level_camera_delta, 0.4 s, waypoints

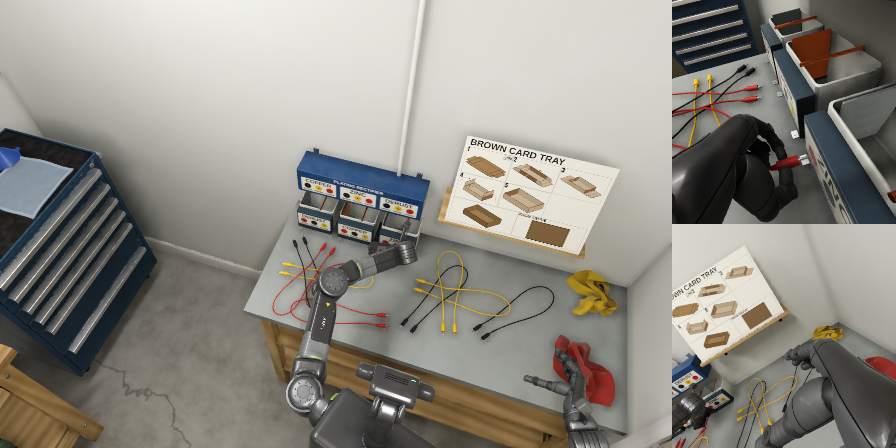R 517 1229 452, -53 42 73, 81 0 58, 96, tips 15 -12 123, 21 106 124, 4 106 125, -13 107 122, -28 104 102. L 159 1565 1016, 19 90 40, 96 -8 -28, 1, tips 18 -35 106, 20 -57 108, 7 -45 62, -10 -44 55, -22 -42 51. Base. Camera 1602, -1 81 59, 100 1 0

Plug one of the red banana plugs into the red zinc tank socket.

R500500500t500500500 L504498509500500500499t501492496i501507496m500501501r500500500l500500500
